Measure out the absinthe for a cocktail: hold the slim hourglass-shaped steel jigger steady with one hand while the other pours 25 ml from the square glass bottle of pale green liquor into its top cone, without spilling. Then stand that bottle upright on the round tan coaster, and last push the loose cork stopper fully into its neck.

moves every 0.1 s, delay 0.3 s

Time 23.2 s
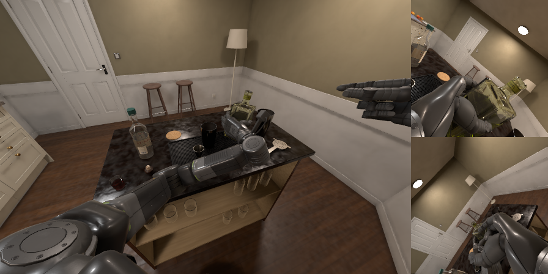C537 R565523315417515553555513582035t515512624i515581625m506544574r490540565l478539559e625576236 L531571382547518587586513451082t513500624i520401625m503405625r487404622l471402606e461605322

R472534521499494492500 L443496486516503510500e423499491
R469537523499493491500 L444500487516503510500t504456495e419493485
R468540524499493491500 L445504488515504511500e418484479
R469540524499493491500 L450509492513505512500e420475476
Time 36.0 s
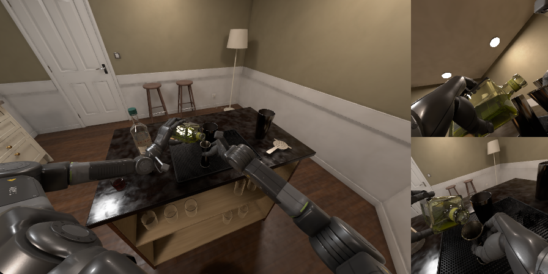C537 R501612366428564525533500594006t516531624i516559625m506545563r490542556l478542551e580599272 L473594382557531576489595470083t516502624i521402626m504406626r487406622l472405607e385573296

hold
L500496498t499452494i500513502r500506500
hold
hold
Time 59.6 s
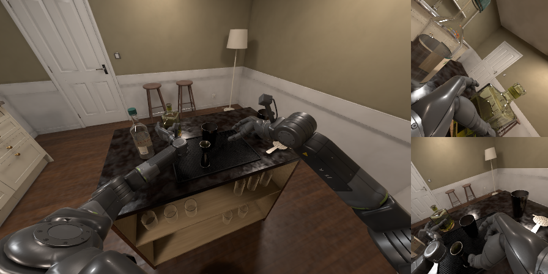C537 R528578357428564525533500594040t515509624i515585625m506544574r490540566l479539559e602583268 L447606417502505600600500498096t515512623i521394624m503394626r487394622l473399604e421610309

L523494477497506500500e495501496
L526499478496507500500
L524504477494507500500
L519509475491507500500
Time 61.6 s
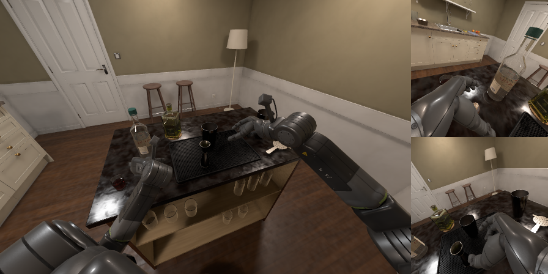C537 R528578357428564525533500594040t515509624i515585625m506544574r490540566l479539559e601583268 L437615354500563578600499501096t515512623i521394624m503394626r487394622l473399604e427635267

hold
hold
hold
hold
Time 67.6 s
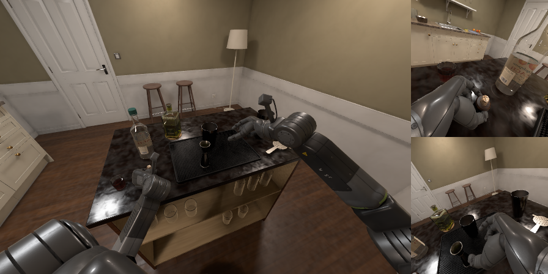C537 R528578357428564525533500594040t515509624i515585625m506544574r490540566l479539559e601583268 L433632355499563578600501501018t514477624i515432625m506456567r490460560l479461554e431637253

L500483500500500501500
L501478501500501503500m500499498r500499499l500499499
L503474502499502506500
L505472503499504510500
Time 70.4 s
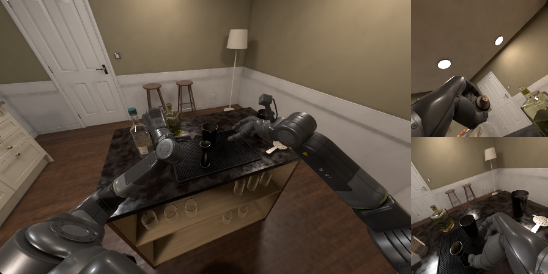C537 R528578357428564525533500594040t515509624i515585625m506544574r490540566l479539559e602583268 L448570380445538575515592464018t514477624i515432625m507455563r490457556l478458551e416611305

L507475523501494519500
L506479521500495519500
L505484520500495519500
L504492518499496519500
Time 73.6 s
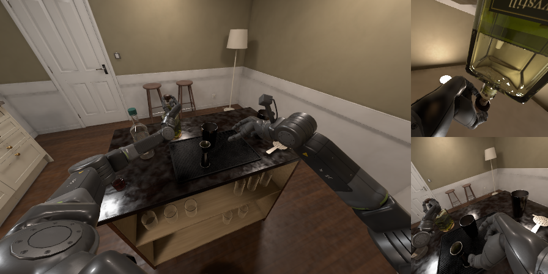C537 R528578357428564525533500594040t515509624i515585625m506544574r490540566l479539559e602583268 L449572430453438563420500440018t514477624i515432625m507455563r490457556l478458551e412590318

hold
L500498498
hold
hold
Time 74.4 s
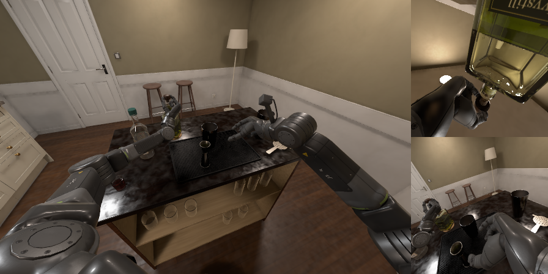C537 R528578357428564525533500594040t515509624i515585625m506544574r490540566l479539559e602583268 L449572430453438563420500440018t514477624i515432625m507455563r490457556l478458551e412590318

L500502498
L500501498500500499500
hold
hold
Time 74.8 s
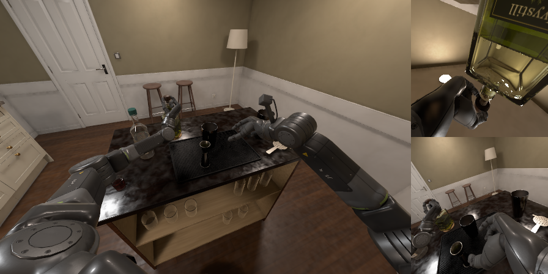C537 R528578357428564525533500594040t515509624i515585625m506544574r490540566l479539559e602583268 L449573430452439563420501440018t514477624i515432625m507455563r490457556l478458551e412591317

hold
L501499499
L501501499
L501503498
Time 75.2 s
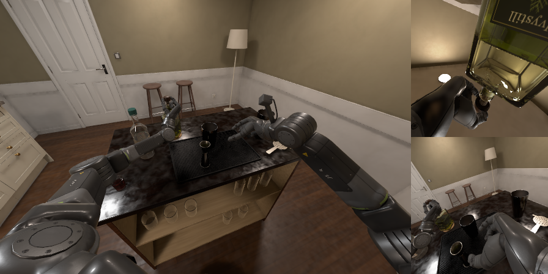C537 R528578357428564525533500594040t515509624i515585625m506544574r490540566l479539559e602583268 L448574430451439563420502440018t514477624i515432625m507455563r490457556l478458551e413591317

L501503498
L501503498
L500503498
L500503498
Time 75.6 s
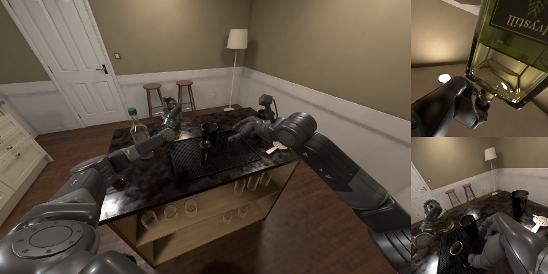C537 R528578357428564525533500594040t515509624i515585625m506544574r490540566l479539559e602583268 L449575430451439563420502440018t514477624i515432625m507455563r490457556l478458551e413591317

L501503499
L501503499
L501503498
L500503498
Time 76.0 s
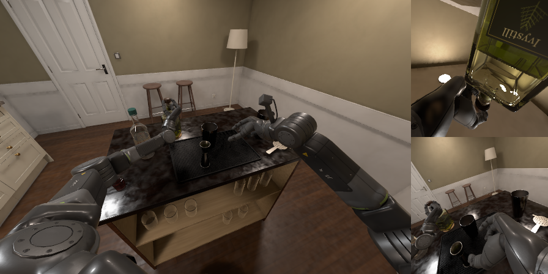C537 R528578357428564525533500594040t515509624i515585625m506544574r490540566l479539559e602583268 L449577430451439563420502440018t514477624i515432625m507455563r490457556l478458551e413592317

L500503498
L500503498
L500503498
L500504498
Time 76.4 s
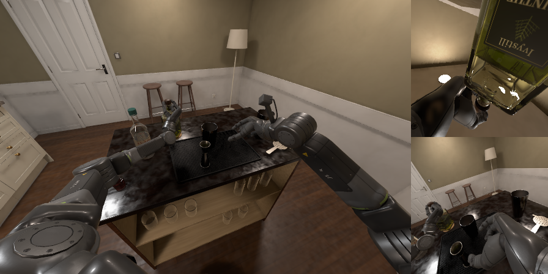C537 R528578357428564525533500594040t515509624i515585625m506544574r490540566l479539559e602583268 L449579430452439563420501440018t514477624i515432625m507455563r490457556l478458551e414593317

L500506499t505473491
L501507499
L501509499
L501510498
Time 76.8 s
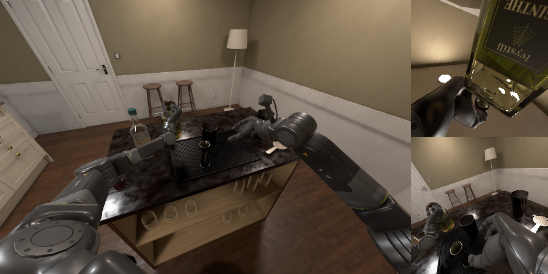C537 R528578357428564525533500594040t515509624i515585625m506544574r490540566l479539559e601583268 L448580430451439563420502440018t513476624i514431625m507455563r490457556l478458551e414593318

L500511498
L501512498498500500500t507473492
hold
L501511499t506473492
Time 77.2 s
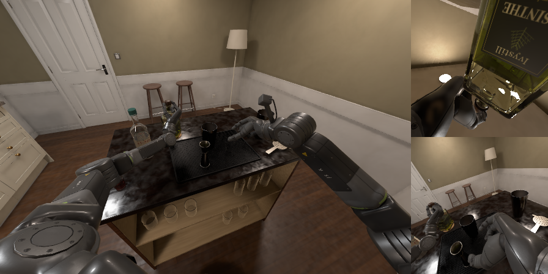C537 R528578357428564525533500594040t515509624i515585625m506544574r490540566l479539559e601583268 L448580430451439562420503440018t512476624i514431626m507455563r490457556l478458551e415594318

hold
hold
L501508499
L501504498
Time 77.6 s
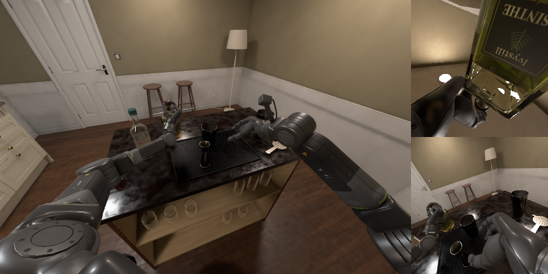C537 R527578357427564525533500594040t515509624i515585625m506544574r490540566l479539559e601583269 L448581431451439562420503440018t511476624i514430626m507455563r490457556l478458551e415594319

L501501498e497497500
L500499499t504479494i504523493e497496501
Lt501493499i501508499
L500499498t499500500i500499500
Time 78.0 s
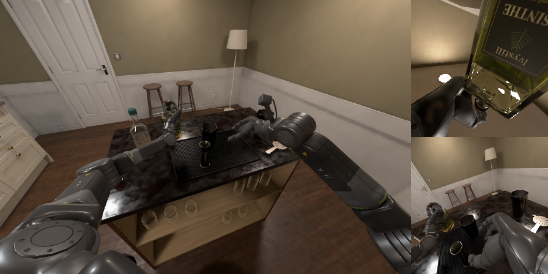C537 R527578358427564525533500594040t515509624i515585625m506544574r490540566l479539559e601583269 L448580431451439563420502440018t512476624i514430626m507455563r490457556l478458551e414593318

Lt499501500i500499500
L501499498t500501500i500498500
Lt500502500i500498500
Lt501505500i500496500m500500502r500501501l500501501
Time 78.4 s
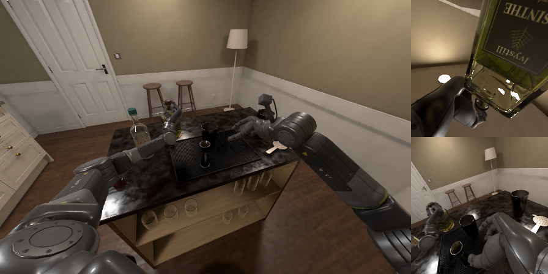C537 R528578357428564525533500594040t515509624i515585625m506544574r490540566l479539559e602583268 L449580430451440563420502440020t511477624i514428626m507455563r490457556l478458551e414592318

Lt503510500i501491499m500501506r500502504l500501504
Lt503513500i501488499m500502507r500501503l500501503
Lm500501507r500501506l501502503
Lt501505500m500500506r500501505l501501504
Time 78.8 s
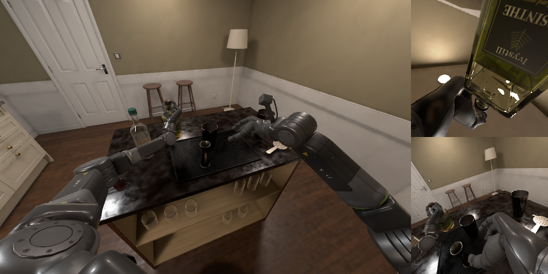C537 R528578357428564525533500594040t515509624i515585625m506544574r490540566l479539559e602583268 L449580430451440563420501440026t511481624i514425626m507455564r490458557l478459552e414592318

Li500499500r500501505l501501504
Lt501500500r500500502l501500503
Lr500500502
Lt500502500i500498500l500500501
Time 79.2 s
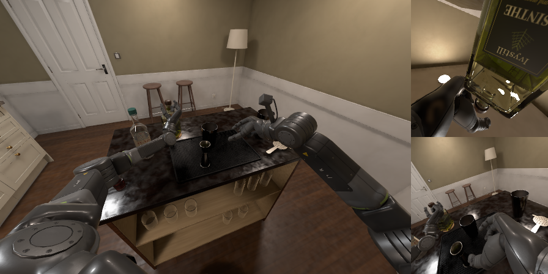C537 R528578357428564525533500594040t515509624i515585625m506544574r490540566l479539559e602583268 L449580430451440563420501440041t514492624i515414625m507457573r490460563l478461557e414592318

L501497497t500505500i500495500
L503497495t500505500
L506496491
L508494488
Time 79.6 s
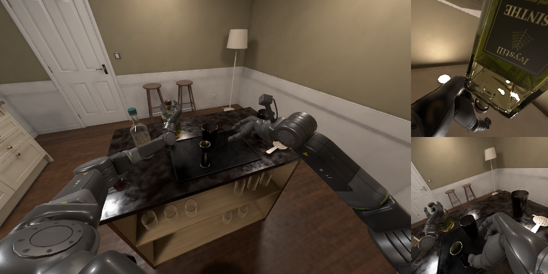C537 R528578357428564525533500594040t515509624i515585625m506544574r490540566l479539559e602583268 L449580430451440563420501440043t515493624i515413625m507457574r490460566l479461559e414592318

L511491484
L514489480
L518486476
L519483474e494497498
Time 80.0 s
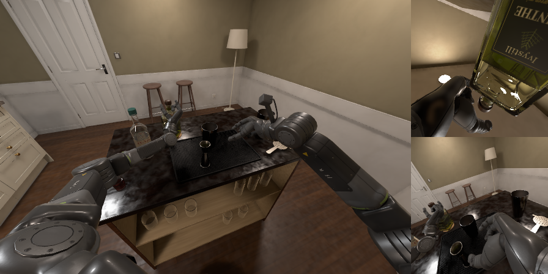C537 R528578357428564525533500594040t515509624i515585625m506544574r490540566l479539559e602583268 L451579427451440563420501440049t515497624i515409625m507457574r490460566l478461559e412593316

L520481474e493485503
L520482476e492468510
L518482478e494455515
L515484479e497453515
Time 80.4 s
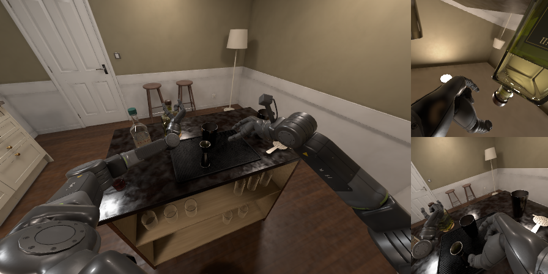C537 R528578357428564525533500594040t515509624i515585625m506544574r490540566l479539559e602583268 L458574418451440563420501440049t515497624i515409625m507457574r490460566l478461559e409591315

L512485481e500459512
L510489484e502471508
L506492489e503483505
Le501492502
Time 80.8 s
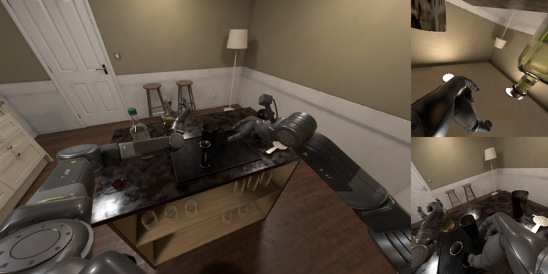C537 R528578357428564525533500594040t515509624i515585625m506544574r490540566l479539559e602583268 L465567409451440563420502440049t515497624i515409625m507457574r490460566l478461559e408573321

hold
hold
hold
hold
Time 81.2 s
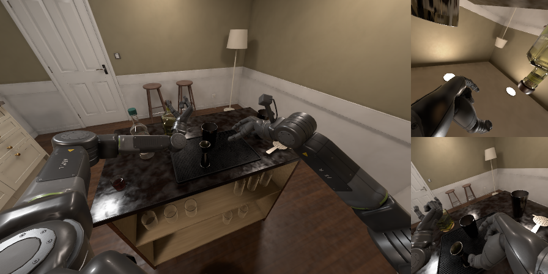C537 R528578357428564525533500594040t515509624i515585625m506544574r490540566l479539559e602584268 L467565406451440563420501440049t515497624i515409625m507457574r490460566l478461559e408569322

hold
L502499498
hold
hold
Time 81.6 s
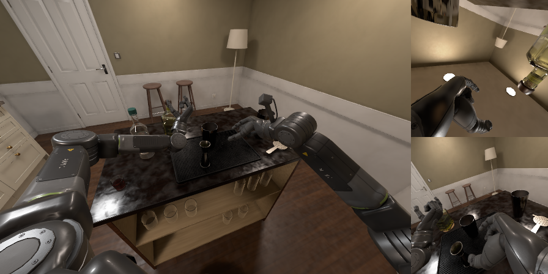C537 R528578357428564525533500594040t515509624i515585625m506544574r490540566l479539559e602583268 L467565406451440563420501440049t515497624i515409625m507457574r490460566l478461559e408568322

hold
hold
hold
hold
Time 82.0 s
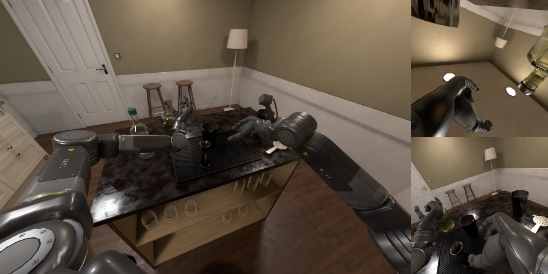C537 R528578357428564525533500594040t515509624i515585625m506544574r490540566l479539559e602583268 L467565406451440563420501440049t515497624i515409625m507457574r490460566l478461559e408569322

hold
hold
hold
hold
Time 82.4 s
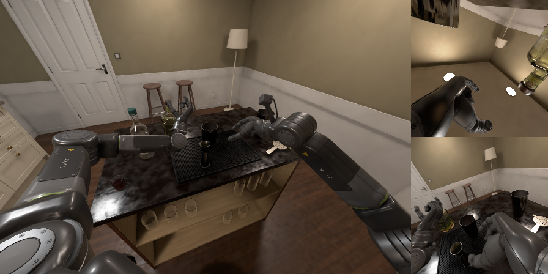C537 R528578357428564525533500594040t515509624i515585625m506544574r490540566l479539559e602583268 L467565406451440563420501440049t515497624i515409625m507457574r490460566l478461559e408569322

hold
hold
hold
hold
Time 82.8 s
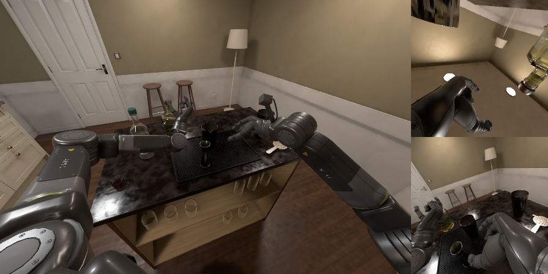C537 R528578357428564525533500594040t515509624i515585625m506544574r490540566l479539559e602583268 L467565406451440563420501440049t515497624i515409625m507457574r490460566l478461559e408569322

hold
hold
hold
hold
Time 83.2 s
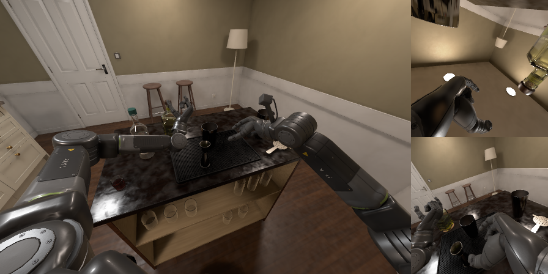C537 R528578357428564525533500594040t515509624i515585625m506544574r490540566l479539559e602583268 L467565406451440563420501440049t515497624i515409625m507457574r490460566l478461559e408569322

done
